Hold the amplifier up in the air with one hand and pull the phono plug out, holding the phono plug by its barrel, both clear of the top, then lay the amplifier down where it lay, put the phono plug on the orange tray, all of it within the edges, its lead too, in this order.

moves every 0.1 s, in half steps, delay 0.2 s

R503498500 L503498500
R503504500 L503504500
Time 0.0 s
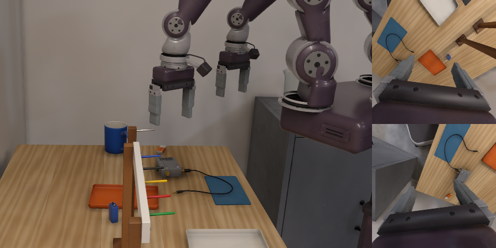C519 R543599620500600500427500432094e597499610 L498596534501600499427500432094e543486535

R503518500e500518500 L503516500e500518500
R503534500e500536500 L503534500e500536500
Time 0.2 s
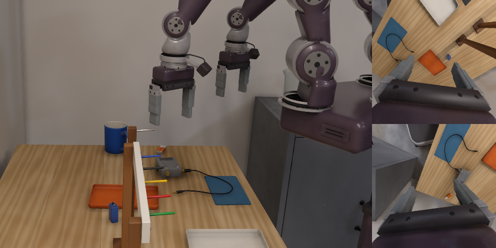C519 R543600620500600500427500432094e597499610 L498596534501600499427500432094e543486535

R504548498e500548500 L503546500e499546499
R503550500e497548500 L503550500e494548500
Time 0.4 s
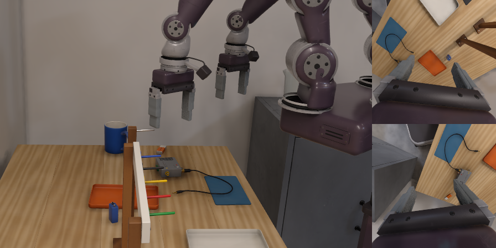C519 R543604620500600500427500432094e597503610 L498600534501600499427500432094e543489535

R503546500e497546500 L503546500e497546500
R503542500e500544500 L503542500e500544500
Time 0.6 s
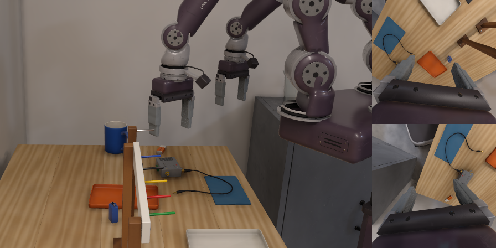C519 R543609620500600500427500432094e596508610 L498606534501600499427500432094e542495535

R503536500e503540500 L503534500e506540500
R503522500e506530500 L503520500e508530500
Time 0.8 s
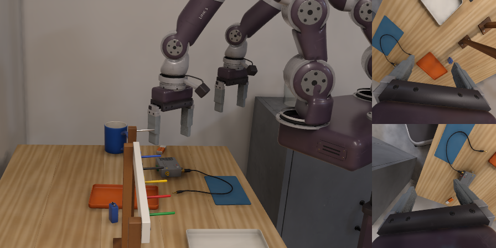C519 R543614620500600500427500432094e596513610 L498611534501600499427500432094e542499535

L503506500
hold
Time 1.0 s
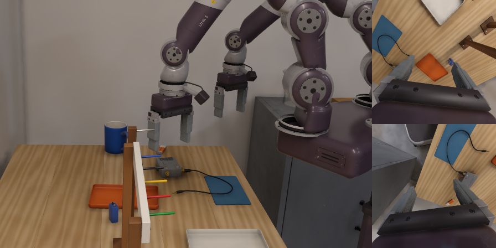C519 R543617620500600500427500432094e597516610 L498613534501600499427500432094e543503535

hold
hold
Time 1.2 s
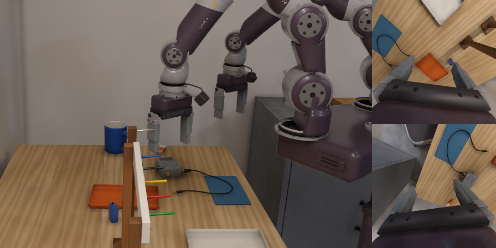C519 R543617620500600500427500432094e597517610 L498613534501600499427500432094e543503535

hold
R497502500503488500500
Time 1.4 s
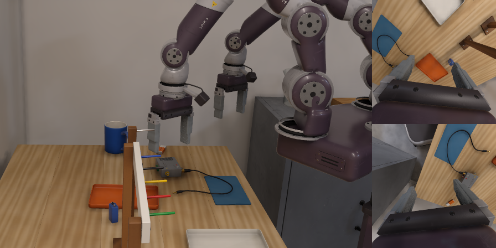C519 R543617620500600500427500432094e597517610 L498614534501600499427500432094e543503535

R489508498507474498500
R480514495511460497500
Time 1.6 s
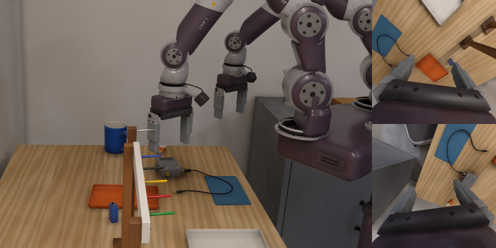C519 R543617620500600501429501430094e596517610 L498614534501600499427500432094e543503535

R471516493513448495500
R467518491515438495500
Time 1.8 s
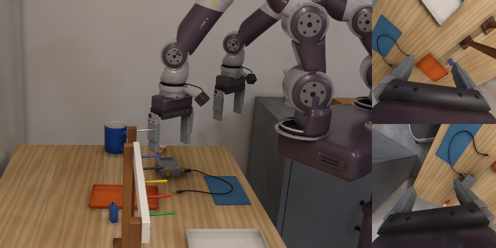C519 R541619620501600505439504421094e594519608 L498614534501600499427500432094e543503535

R464520491517434494500
R463522493517434494500
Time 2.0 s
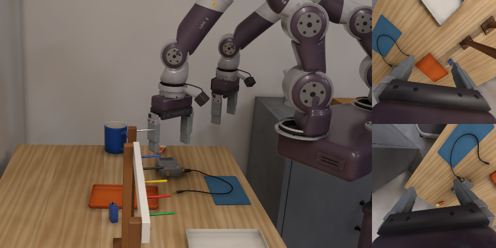C519 R537621619502599510459510409094e591522606 L498614534501600499427500432094e543503535

R463522493515434495500
R461520492517432497500
